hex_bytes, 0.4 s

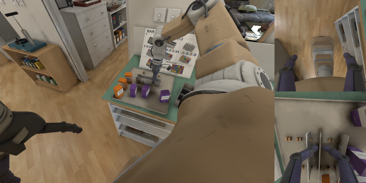R 120 513 559, 0 100 0, -35 0 -94, 12, tips 0 -14 146, 0 14 147. L -215 299 66, 0 100 0, 64 0 77, 126, tips 0 75 146, 0 -74 147. Base. Head -50 48. Camera 564, 0 75 67, 100 0 0

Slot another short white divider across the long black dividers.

8017FE813800800800FFF8008558008007B2801800800800800800800000800800800800800800800800800800800
